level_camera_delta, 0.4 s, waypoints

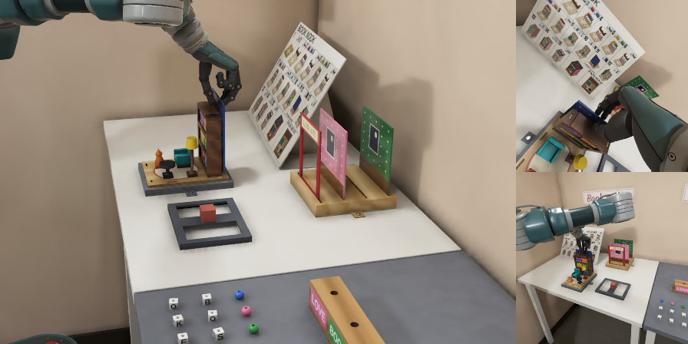R -83 475 1502, -2 100 -2, 94 3 35, 13, tips 15 33 125, 24 61 125, 6 60 125, -10 41 63, -22 40 55. Base. Camera 1462, 0 40 92, 100 -1 0

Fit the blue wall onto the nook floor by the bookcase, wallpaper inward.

R500483502499500499489t500506500i500495500m500495500r500500502l501499505 B500500500
